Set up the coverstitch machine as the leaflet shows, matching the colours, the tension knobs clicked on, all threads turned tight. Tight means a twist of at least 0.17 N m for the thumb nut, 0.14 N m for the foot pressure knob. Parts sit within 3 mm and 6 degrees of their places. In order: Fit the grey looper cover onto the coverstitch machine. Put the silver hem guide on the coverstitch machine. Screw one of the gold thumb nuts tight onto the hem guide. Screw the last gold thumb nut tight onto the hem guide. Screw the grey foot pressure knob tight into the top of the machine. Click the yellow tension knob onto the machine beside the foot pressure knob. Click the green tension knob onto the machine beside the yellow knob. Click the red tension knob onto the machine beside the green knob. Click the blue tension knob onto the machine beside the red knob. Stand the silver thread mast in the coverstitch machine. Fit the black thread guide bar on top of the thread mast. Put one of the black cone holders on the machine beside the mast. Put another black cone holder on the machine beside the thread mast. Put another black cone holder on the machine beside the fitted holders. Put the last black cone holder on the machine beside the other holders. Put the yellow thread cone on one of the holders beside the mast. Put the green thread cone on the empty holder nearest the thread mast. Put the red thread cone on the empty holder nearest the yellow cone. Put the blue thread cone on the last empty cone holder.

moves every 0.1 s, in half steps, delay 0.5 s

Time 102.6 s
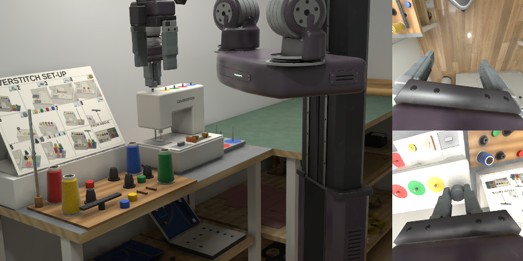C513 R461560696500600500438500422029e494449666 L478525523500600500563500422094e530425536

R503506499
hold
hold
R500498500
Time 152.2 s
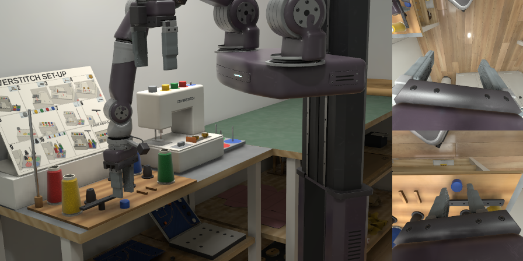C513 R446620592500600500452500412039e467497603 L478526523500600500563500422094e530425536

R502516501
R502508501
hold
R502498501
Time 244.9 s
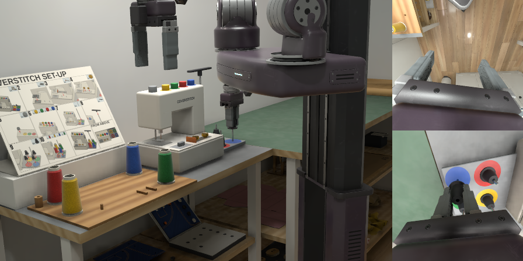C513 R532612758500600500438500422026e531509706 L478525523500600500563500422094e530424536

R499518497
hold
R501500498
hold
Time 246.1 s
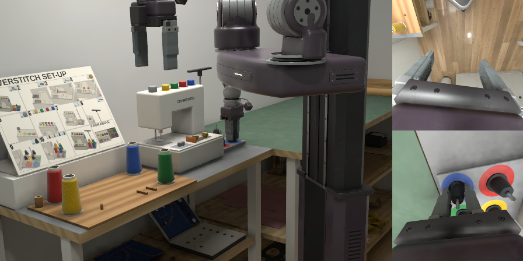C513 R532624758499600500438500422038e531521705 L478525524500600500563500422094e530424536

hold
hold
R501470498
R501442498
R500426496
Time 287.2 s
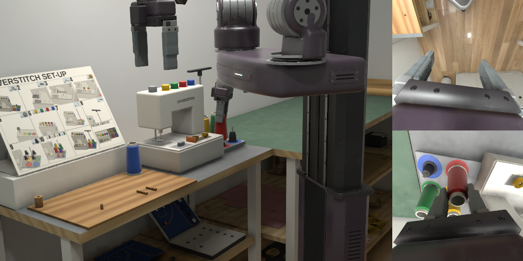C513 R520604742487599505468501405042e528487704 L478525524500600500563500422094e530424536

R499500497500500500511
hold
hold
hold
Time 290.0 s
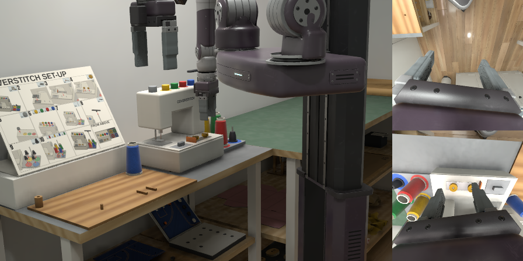C513 R504591700500600500457500410058e508465689 L478525524500600500563500422094e530424536

R428500425497510501500
R420500435497510501500
R409500448499510502500
R403502463499508502500
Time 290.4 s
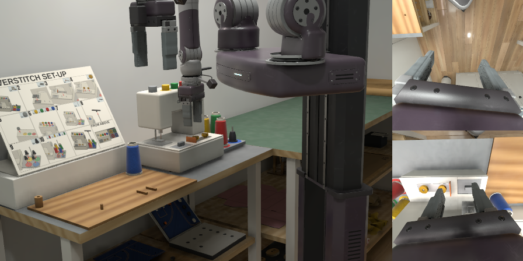C513 R489592679500600500450501413058e496465675 L478526523500600500563500422094e530424536

R408502484499508502500
R418502501499506504500
R429504511499506504500
R444504513
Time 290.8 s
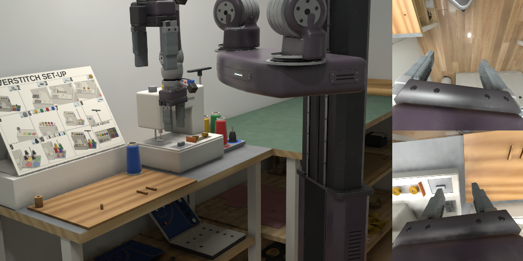C513 R475592667501600500445501417058e481466663 L478526523500600500563500422094e530424536

R457506511499504502500e462510511 Le498502499
R462508509e476510506
R464510510500502500500e489516502
R465510512
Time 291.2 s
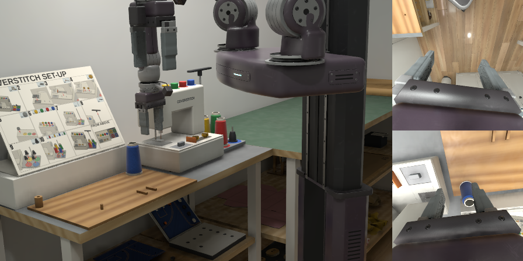C513 R457593666500600500441500420058e467467662 L477526523500600500563500422094e530424536

R470516512
R480520507500502500500
R490512503
hold
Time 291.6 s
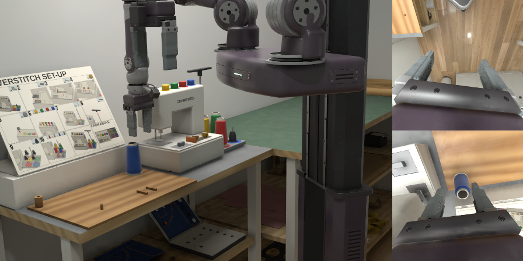C513 R449596668500600499439499421058e461470664 L478526524500600500563500422094e530424536

hold
hold
hold
hold
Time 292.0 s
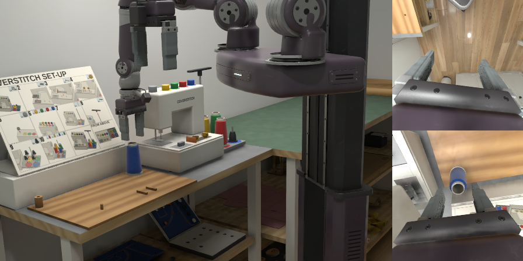C513 R444599670500600499438500421058e459474664 L478526523500600500563500422094e530424536

R504498500
hold
hold
R503506499
R501516498502500501500
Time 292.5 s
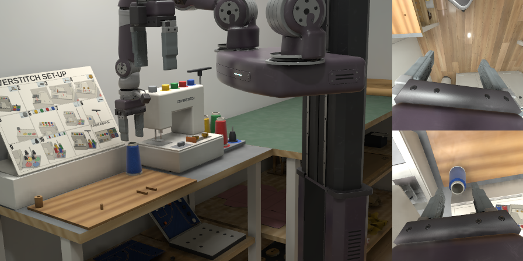C513 R444599670500600499438500421058e459474664 L478526523500600500563500422094e530424536

R500526500
R500530500
R503532499
R503528499
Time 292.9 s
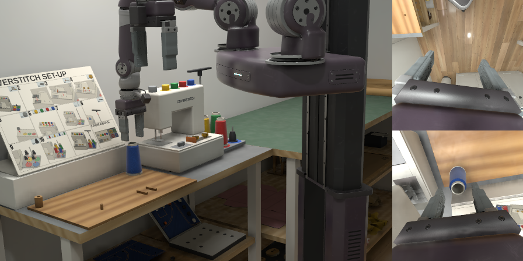C513 R444600670500600499438500421058e459475664 L478526523500600500563500422094e530424536

R503520499
R503510499
hold
hold
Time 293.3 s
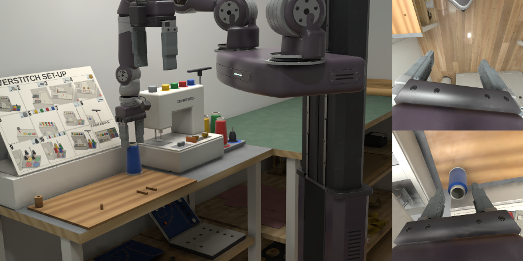C513 R444606670500600500438500421058e458481665 L477526523500600500563500422094e530424536

R503498499499500502478
hold
hold
hold
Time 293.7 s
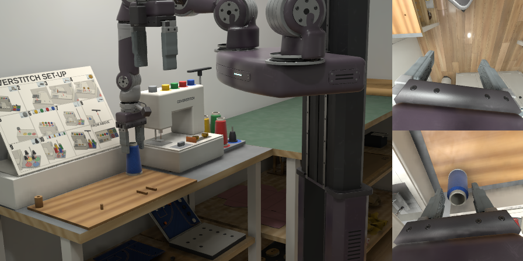C513 R444610670500600500438500421058e457484665 L478526523500600500563500422094e530424536

hold
R503498499500500500493
hold
hold
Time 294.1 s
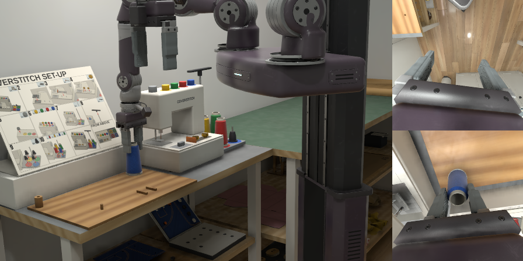C513 R444610670499600500438500421042e457484665 L478526523500600500563500422094e530424536

R505478498
R510454495
R527432491
R544420487
R560414484
R572416487
R578432498
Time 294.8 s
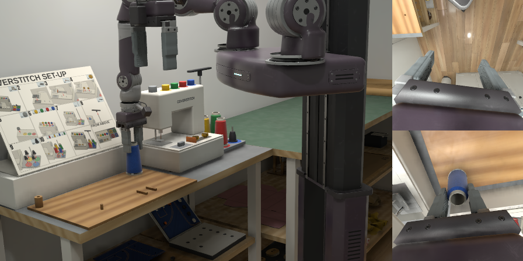C513 R444607670499600500438499421042e458479665 L477526524500600500563500422094e530424536

R583448513
R588466534
R591478554
R587486570
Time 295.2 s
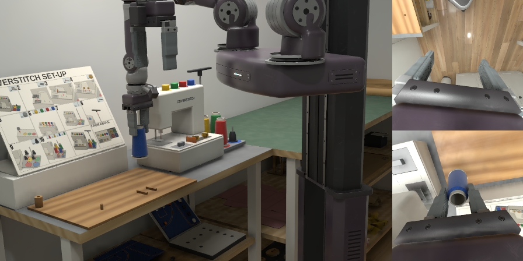C513 R454590668499600500438500421042e465462663 L478526523500600500563500422094e530424536

R581488578
R577488583
R574486586
R563486580
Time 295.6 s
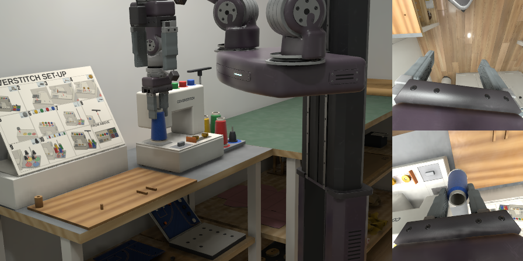C513 R471581672499600500438499421042e477454672 L478526523500600500563500422094e530424536

R559486576
R555486579
R561484586
R567484592
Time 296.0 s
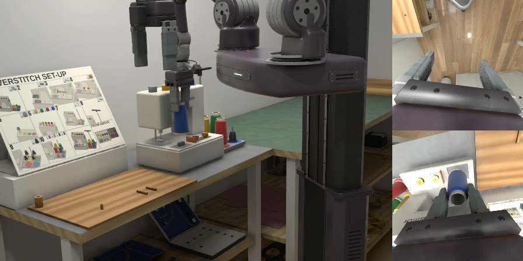C513 R488579689499600499438499421042e494452686 L478525524500600500563500422094e530424536

R570488591
R569490593
R564490595
R560490596
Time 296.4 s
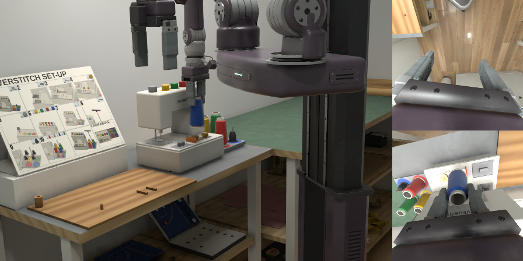C513 R500577705500600500438500421042e508451693 L478526523500600500563500422094e530424536

R558494600
R555502596
R551516590
R543534579
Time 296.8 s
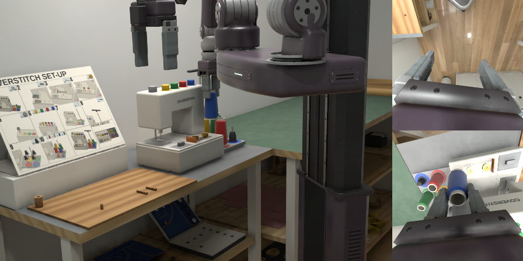C513 R514574724499600499438499421042e521454698 L478525524500600500563500422094e530424536

R532554562
R521564545
R511556526
R506538511
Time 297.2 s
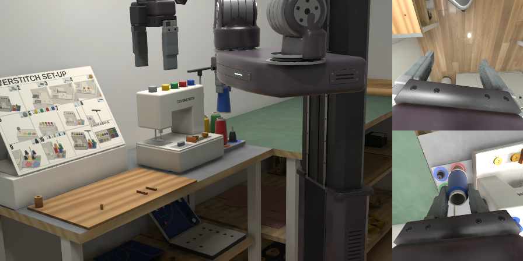C513 R526574745499600499438499421042e528463704 L478525524500600500563500422094e530424536

hold
R501502498
hold
hold
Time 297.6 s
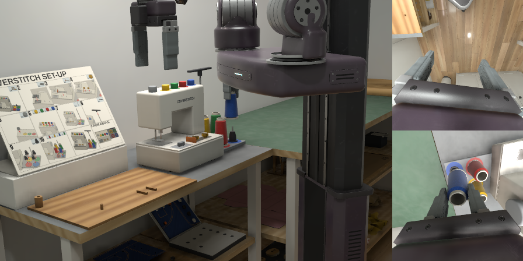C513 R531586757499600499438499421042e531478710 L478525524500600500563500422094e530424536

hold
hold
R498498499
hold
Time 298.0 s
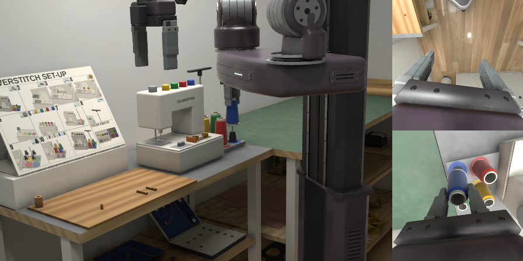C513 R532589758499600500438499421042e531480711 L478525523500600500563500422094e530424536

hold
hold
R501510496
R502522494
R502536494501500498500
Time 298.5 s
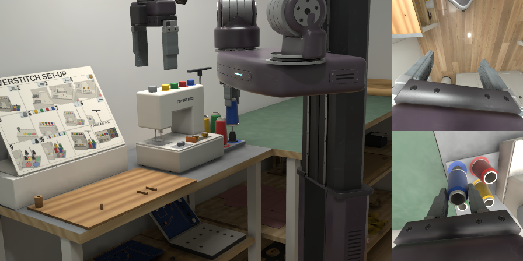C513 R532589758499600500438499421042e531481711 L478525524500600500563500422094e530424536

R503544499
R501550498500500500500
R501546498
R499536497
R499522497
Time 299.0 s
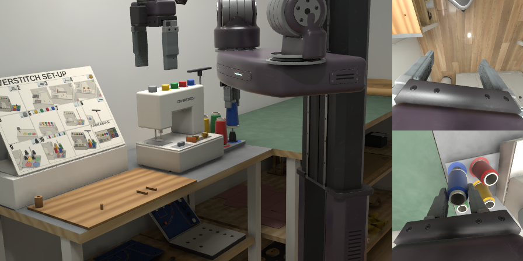C513 R532593757499600500438499421042e531484712 L478525524500600500563500422094e530424536

R501508498
R501500498
hold
hold
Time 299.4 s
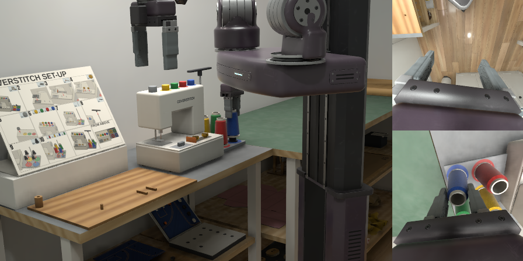C513 R532604758500600499438499421042e531493713 L478525524500600500563500422094e530424536

R501500498500500500511
hold
hold
hold
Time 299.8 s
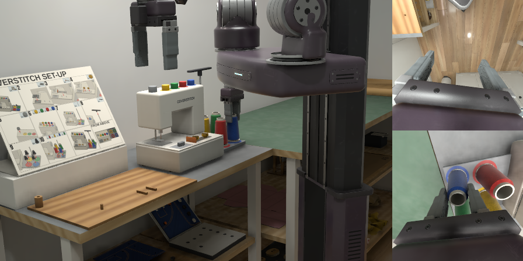C513 R532606758500600500438500421042e531495713 L478525523500600500563500422094e530424536

hold
hold
R499470497
R500444496
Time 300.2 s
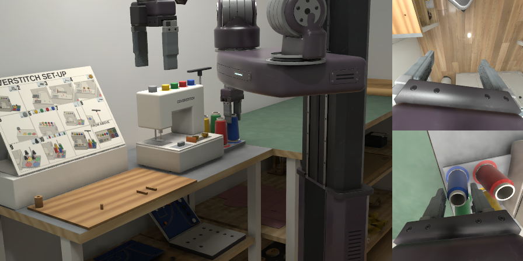C513 R532606758500600500438500421053e531495713 L478525524500600500563500422094e530424536

R506428483
R514428465500500500517
R520428441
R526430422
R529434413
R529442415
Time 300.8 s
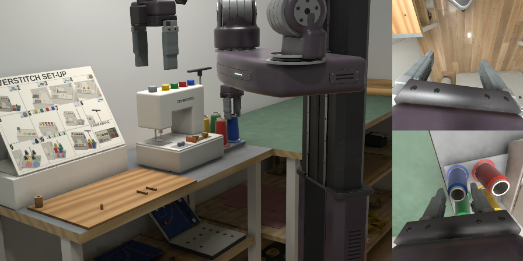C513 R532599757500600500438500421053e532485712 L478525524500600500563500422094e530424536

R522458431
R515472454
R507484475
hold
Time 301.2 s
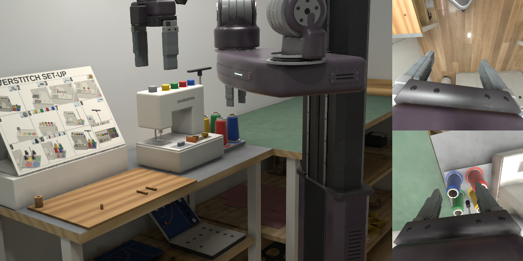C513 R537584744500600501438501421070e535466705 L478525524500600500563500422094e530424536

hold
hold
hold
hold
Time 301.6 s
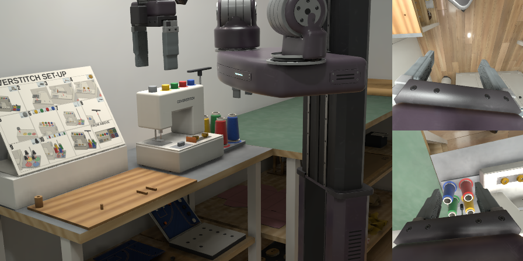C513 R541576732500600501438500421070e538457700 L478525523500600500563500422094e530424536

hold
hold
hold
hold
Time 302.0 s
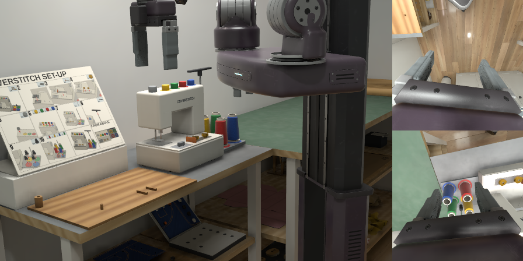C513 R541576732500600500438500421070e538457700 L478525524500600500563500422094e530424536

hold
hold
hold
hold
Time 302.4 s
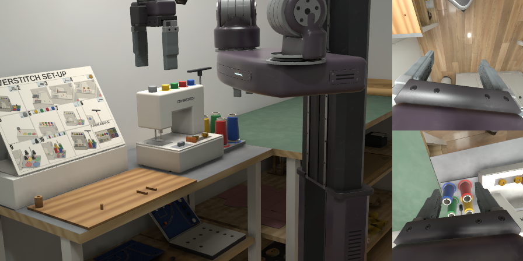C513 R541576732500600500438500421070e538457700 L478525524500600500563500422094e530424536

hold
hold
hold
hold
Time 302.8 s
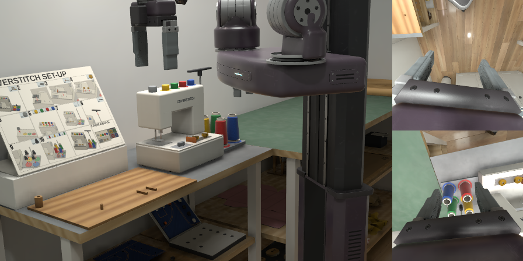C513 R541576732500600500438500421070e538457700 L478525524500600500563500422094e530424536

done
